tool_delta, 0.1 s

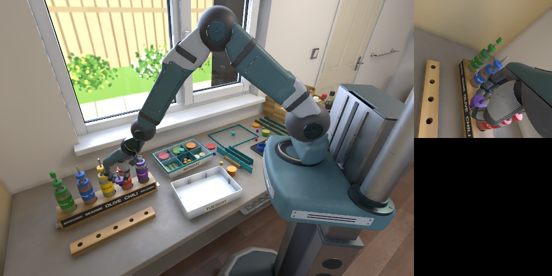R -308 533 568, -1 100 0, -99 -1 10, 24, tips 15 28 124, 21 66 126, 4 67 125. Base. Camera 1518, 1 53 85, 100 -2 0

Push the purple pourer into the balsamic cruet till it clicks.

R446477478501500510485t502518495i499488496m501495498 B500500500
